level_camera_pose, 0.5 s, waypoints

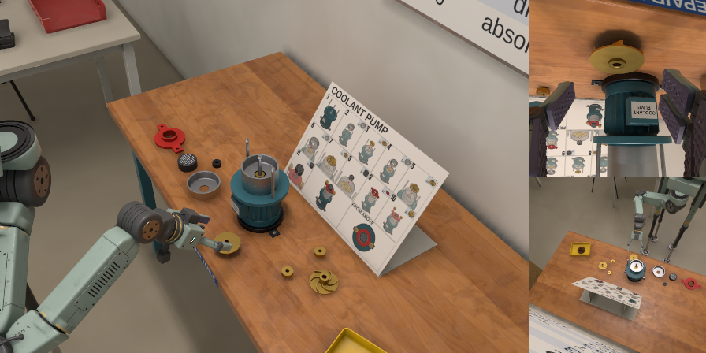R -119 983 854, 52 71 48, -67 0 74, 84. Base. Camera 1809, 0 68 73, 100 0 0
R470746464552571548433500574084 B500500500

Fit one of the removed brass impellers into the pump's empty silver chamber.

R476757468553571548433500574084
